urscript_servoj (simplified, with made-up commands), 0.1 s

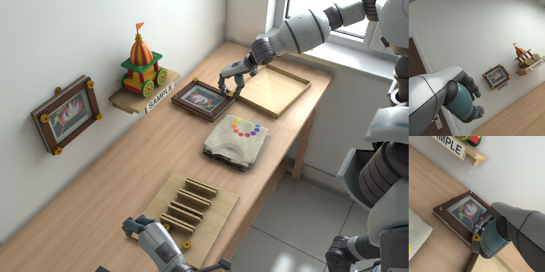R joints 103 64 -108 102 48 -37 54, 728 -358 54, 0 1 -100, 99 13 0, 16, tips 21 39 152, 33 76 154, 8 74 153. L joints 122 113 -129 129 -81 -20 150, 533 471 247, 75 -15 -64, -63 13 -77, 24, tips 21 -35 153, 30 -80 155, 6 -80 155. Torso joints 489. Base. Camera 115 820 1112, 38 -60 -71, -85 -53 -1
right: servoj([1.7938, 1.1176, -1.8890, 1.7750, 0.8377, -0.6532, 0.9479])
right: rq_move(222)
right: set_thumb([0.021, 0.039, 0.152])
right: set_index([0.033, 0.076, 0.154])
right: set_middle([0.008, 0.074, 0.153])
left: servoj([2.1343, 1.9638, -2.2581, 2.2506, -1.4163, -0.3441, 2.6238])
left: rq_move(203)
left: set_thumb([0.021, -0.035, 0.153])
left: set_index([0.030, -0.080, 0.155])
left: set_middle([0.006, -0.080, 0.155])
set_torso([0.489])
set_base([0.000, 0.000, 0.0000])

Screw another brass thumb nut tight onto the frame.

right: servoj([1.7486, 1.0862, -1.8381, 1.8176, 0.6654, -0.8897, 1.3378])
right: rq_move(254)
right: set_thumb([0.023, 0.057, 0.147])
right: set_index([0.032, 0.066, 0.151])
right: set_middle([0.008, 0.068, 0.150])
left: servoj([2.1341, 1.9622, -2.2608, 2.2489, -1.4174, -0.3459, 2.6246])
set_base([0.000, 0.000, 0.0001])
